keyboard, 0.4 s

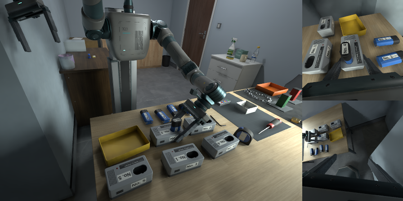R -461 128 631, 33 89 -31, -94 32 -9, 128. L 130 453 470, -64 73 -25, -36 0 93, 75. Camera 1258, 3 52 86, 100 -6 0

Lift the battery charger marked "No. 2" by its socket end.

R> d17 f1 s10 q1 x40 L> r13 x10
